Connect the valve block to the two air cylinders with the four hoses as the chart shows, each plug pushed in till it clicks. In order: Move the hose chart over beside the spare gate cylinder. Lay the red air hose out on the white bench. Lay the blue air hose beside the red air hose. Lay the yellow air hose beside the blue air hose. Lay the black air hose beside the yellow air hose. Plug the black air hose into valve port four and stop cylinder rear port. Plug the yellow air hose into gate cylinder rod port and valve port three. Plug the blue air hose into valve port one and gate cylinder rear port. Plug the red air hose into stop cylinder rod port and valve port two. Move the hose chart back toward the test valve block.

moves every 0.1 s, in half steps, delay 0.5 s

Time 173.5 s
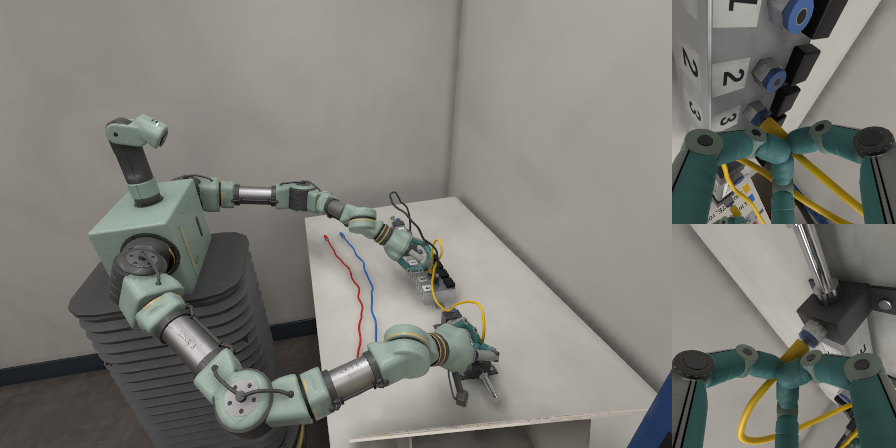C529 R563654384576549542440530574001t500489633i502502628m492508634e450629342 L554655458579557477549464579001t500511634i503498628m491493634e459621522

hold
R498514502 L498518502
R498500502 L498504502
R498492502 L498496502
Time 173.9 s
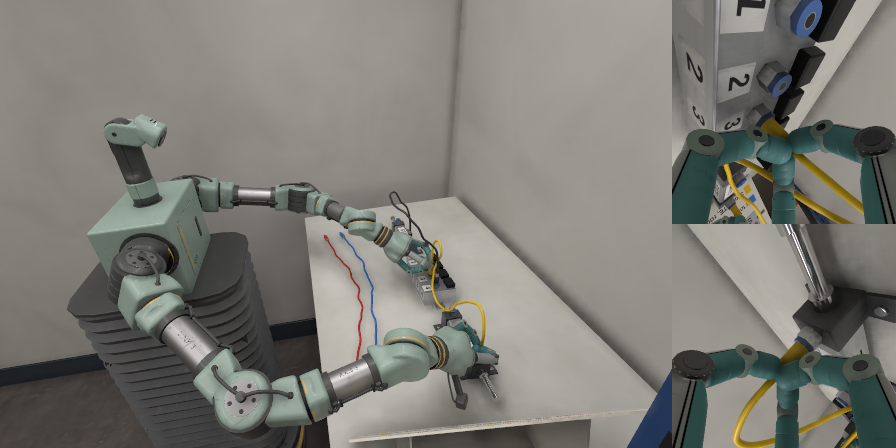C529 R563656383577549542440530575001t500489633i501501627m491508635e450630342 L554656458579556477549463579001t500512634i502499628m490494634e459623522

R498488502 L498490502
R498486502 L498488502
L496490501
Rt500511493i495496497m514487486
Rt500509494i497497498m512488488 Lt500487490i492505494m516512485
Rt500510493i495496497m513487487 Lt500486490i490506493m518512484
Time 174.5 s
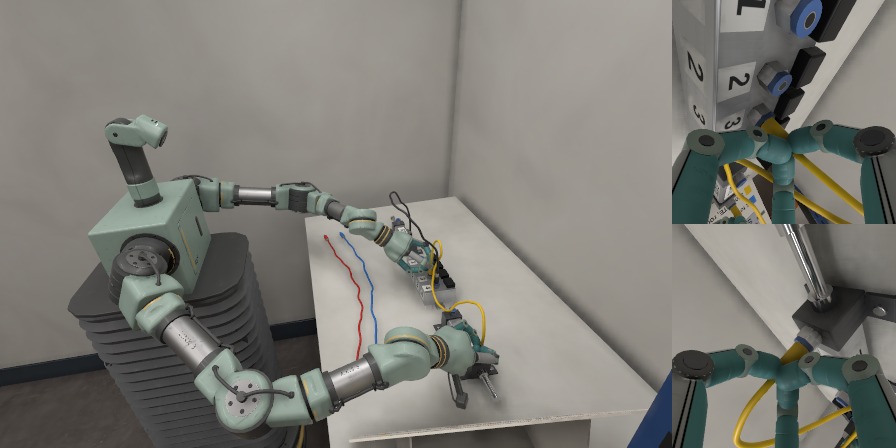C529 R563656383576550542440529574000t500489633i501501627m491509635e450629342 L554656458578558477549464579001t500512634i503498628m490494634e459622522

Rt500512492i494495495m515487485
R496494501t500509494i497497498m512490488 Li491506493m517512484
R496498501t500503498i503500502m504494495 L496494501t500492492i495503496m512509488
R496500501t500496500i509504505m496499499 L496496501t500501496i505498501m501504494
